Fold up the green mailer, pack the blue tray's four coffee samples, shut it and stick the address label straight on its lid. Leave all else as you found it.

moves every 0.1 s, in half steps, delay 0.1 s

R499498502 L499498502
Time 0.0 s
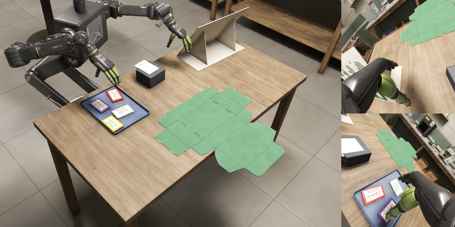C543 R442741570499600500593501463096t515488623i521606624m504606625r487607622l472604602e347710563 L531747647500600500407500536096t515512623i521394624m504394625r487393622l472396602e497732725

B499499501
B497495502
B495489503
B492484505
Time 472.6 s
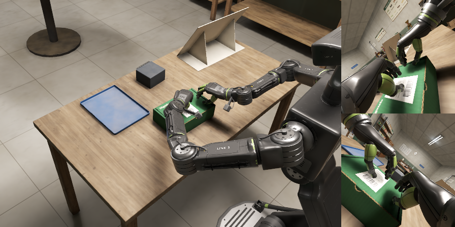C543 R557754550457585531431447549021t515530624i521566625m504566625r487566622l473568609e659720565 L540756539517586547470550419025t514473625i521433626m504433625r487433622l472431609e528712425

L528506471t504508501
L522506477
Rt501494501 L512506487
hold
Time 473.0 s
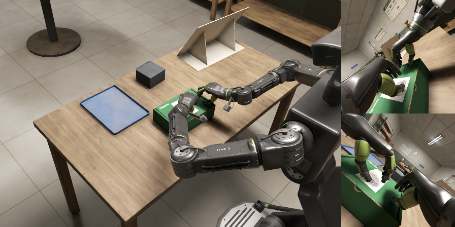C543 R557754551457585531431447549022t515529624i521566625m504566625r487566622l473568609e659720565 L544756535517586547470550419026t516474624i521433626m504433625r487433622l472431609e527710420

Rt501493501
Rt501492501i500501500m500501500r500501500l500501500 Lt502509501i500499500m500499500r500498500l500498500
R503492499t501479500i500513500m500513500r500511500l500513500 L503492497t502522500i500487500m500487500r500488500l501489500
R504470499t501463498i500525500m500523500r500520501l499521500e498480508 L504472495t502538498i500475500m500476500r500479501l500476498
R518454508t501455495i499528500m500529500r500528500l499525497 L489458482t501545494i500471500m500477501r500472500l499474496
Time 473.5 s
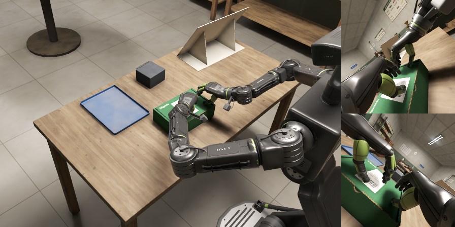C543 R557753551457585531431447550040t516519625i522574626m504573626r487573622l473576609e659719565 L544755535517586547470550419044t518484625i521425626m504425626r487425622l473423610e526709419

R539448523t500471496m500521500l500516496 L469456465t499530494m500481500l500483496
R560450536t499496500i500510499r500513499l501508497 L450458446t497502500r500489499
R574452544t499509503l500505498e584460526 L439464435t497488503l500498499
R581454550t499510503i500502500l500502499e594454521 L432468430t498487504e503488444
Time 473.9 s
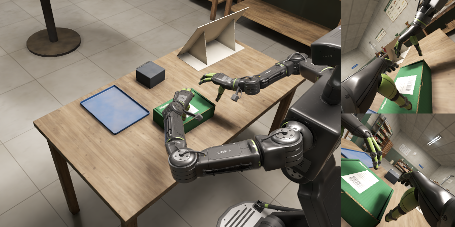C543 R566743556457585531431447549096t516487622i521598625m504599626r487598622l473597606e667713569 L535746526517587547470550419096t516516622i521401626m504402626r487401622l472401605e525705412

R581456550l500501499e600454515 L430470430e503486451
R581456550e603454505 L430470430e504486455
R581456550l500501500 L430472430
R559464538 L430468430
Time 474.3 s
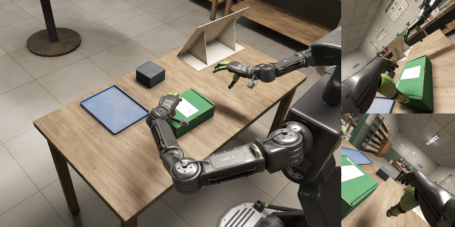C543 R584733567457584531431447549091t515494624i521600625m504599626r487599622l472599605e688703572 L520740511517586547470550419090t515506625i521401626m504401626r487401622l472401605e526702400

R527484515 L430470430
R506496502 L428472429
L427472431e503484484
L447476448
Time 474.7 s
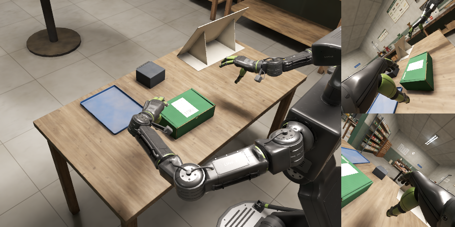C543 R589730571457585531431447549091t515494625i521600625m504599626r487599622l472600605e699699571 L504734495518587547470550419090t515506625i521401626m504401626r487401622l472401605e528700393

L478488476499502502500
hold
hold
hold
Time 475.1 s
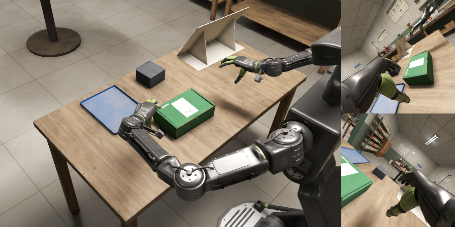C543 R589730570457585531431447549091t515494625i521600625m504599626r487599622l472599605e699699571 L499732490518587547469550419090t515506625i521401626m504401626r487401622l472401605e528699392

hold
hold
hold
hold
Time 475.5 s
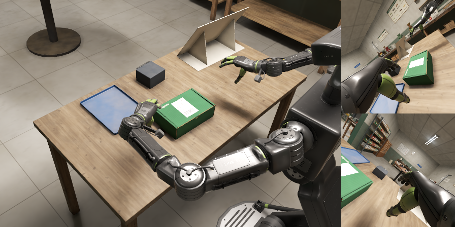C543 R589730570457585531431447549091t515494625i521600625m504599626r487599622l472599605e699699571 L499732490518587547469550419090t515506625i521401626m504401626r487401622l472401605e528699392

hold
hold
hold
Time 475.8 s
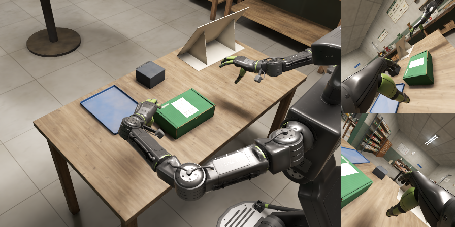C543 R589730571457585531431447549091t515494625i521600625m504599626r487599622l472599605e699699571 L499732490518587547469550419090t515506625i521401626m504401626r487401622l472401605e528699392

hold
hold
hold
hold
L503496499
done
